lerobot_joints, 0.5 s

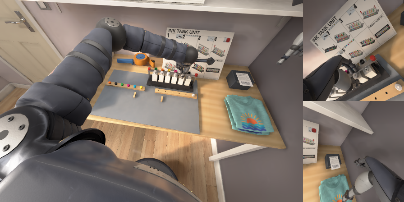R joints 98 34 -80 71 -122 88 -119, 701 -260 342, 0 0 -100, 89 -46 0, 96, tips 15 -12 123, 21 106 124, 4 106 125, -13 107 122, -28 104 102. L joints 94 19 -114 78 59 -63 90, 669 101 125, 0 0 -100, -96 -28 0, 23, tips 14 -26 125, 24 -65 125, 5 -65 125, -10 -42 58, -22 -41 52. Torso joints 711. Base. Head 27 56. Camera 113 32 610, 50 25 -83, 46 -89 0
{"right_j1.pos": 97.8, "right_j2.pos": 33.8, "right_j3.pos": -80.1, "right_j4.pos": 70.9, "right_j5.pos": -121.7, "right_j6.pos": 88.2, "right_j7.pos": -119.0, "right_grip.pos": 100, "right_thumb_x.pos": 15.0, "right_thumb_y.pos": -12.0, "right_thumb_z.pos": 123.1, "right_index_x.pos": 21.1, "right_index_y.pos": 105.7, "right_index_z.pos": 124.2, "right_middle_x.pos": 4.0, "right_middle_y.pos": 106.3, "right_middle_z.pos": 125.3, "right_ring_x.pos": -12.5, "right_ring_y.pos": 106.7, "right_ring_z.pos": 121.6, "right_little_x.pos": -28.1, "right_little_y.pos": 104.4, "right_little_z.pos": 102.2, "left_j1.pos": 94.4, "left_j2.pos": 19.3, "left_j3.pos": -113.9, "left_j4.pos": 78.3, "left_j5.pos": 58.9, "left_j6.pos": -63.3, "left_j7.pos": 89.8, "left_grip.pos": 24, "left_thumb_x.pos": 14.4, "left_thumb_y.pos": -26.4, "left_thumb_z.pos": 124.6, "left_index_x.pos": 23.8, "left_index_y.pos": -64.8, "left_index_z.pos": 125.4, "left_middle_x.pos": 5.4, "left_middle_y.pos": -64.7, "left_middle_z.pos": 124.9, "left_ring_x.pos": -9.8, "left_ring_y.pos": -42.3, "left_ring_z.pos": 57.6, "left_little_x.pos": -21.8, "left_little_y.pos": -40.6, "left_little_z.pos": 52.4, "t1.pos": 711.2, "forward.pos": 0.0, "left.pos": 0.0, "turn_left.pos": 0.0, "pan.pos": 27.1, "tilt.pos": 56.0}

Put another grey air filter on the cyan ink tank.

{"right_j1.pos": 97.8, "right_j2.pos": 33.8, "right_j3.pos": -80.1, "right_j4.pos": 71.0, "right_j5.pos": -121.7, "right_j6.pos": 88.2, "right_j7.pos": -119.0, "right_grip.pos": 100, "right_thumb_x.pos": 14.9, "right_thumb_y.pos": -12.0, "right_thumb_z.pos": 123.1, "right_index_x.pos": 21.1, "right_index_y.pos": 105.6, "right_index_z.pos": 124.2, "right_middle_x.pos": 3.9, "right_middle_y.pos": 106.3, "right_middle_z.pos": 125.3, "right_ring_x.pos": -12.6, "right_ring_y.pos": 106.7, "right_ring_z.pos": 121.6, "right_little_x.pos": -28.2, "right_little_y.pos": 104.3, "right_little_z.pos": 102.2, "left_j1.pos": 95.1, "left_j2.pos": 19.2, "left_j3.pos": -113.3, "left_j4.pos": 78.9, "left_j5.pos": 59.4, "left_j6.pos": -64.2, "left_j7.pos": 89.6, "left_grip.pos": 29, "left_thumb_x.pos": 14.5, "left_thumb_y.pos": -24.8, "left_thumb_z.pos": 124.5, "left_index_x.pos": 23.7, "left_index_y.pos": -68.2, "left_index_z.pos": 125.4, "left_middle_x.pos": 6.3, "left_middle_y.pos": -68.0, "left_middle_z.pos": 125.3, "left_ring_x.pos": -9.8, "left_ring_y.pos": -41.0, "left_ring_z.pos": 64.3, "left_little_x.pos": -21.5, "left_little_y.pos": -39.4, "left_little_z.pos": 58.1, "t1.pos": 711.3, "forward.pos": 0.0, "left.pos": 0.0, "turn_left.pos": 0.0, "pan.pos": 27.1, "tilt.pos": 56.0}
